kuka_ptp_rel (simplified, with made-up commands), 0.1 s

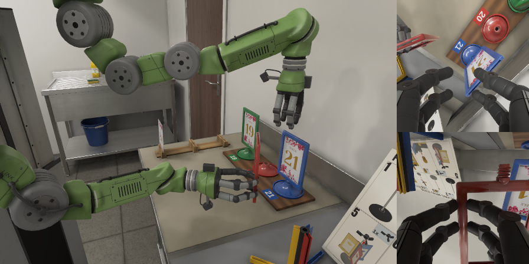R joints -53 1 13 67 65 62 170, 558 106 143, 100 2 2, -2 99 -10, 8, tips 18 -12 146, 18 11 146, -18 12 146, -18 -12 146. L joints 6 37 55 20 57 -144 -62, 647 259 277, 1 0 -100, 39 92 1, 27, tips 18 22 146, 18 -21 146, -18 -22 147, -18 21 146. Torso joints 815. Base. Camera 540 -463 541, -20 90 -40, 98 21 -2

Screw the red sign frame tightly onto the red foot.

R: GRIP(0.0)
L: PTP_REL {A1 -0.80, A2 -2.32, A3 5.28, A4 -3.37, A5 -0.22, A6 0.32, A7 10.45}
L: GRIP(29.7)
L: SET_index({index_x 0.0, index_y -1.0, index_z 0.0})
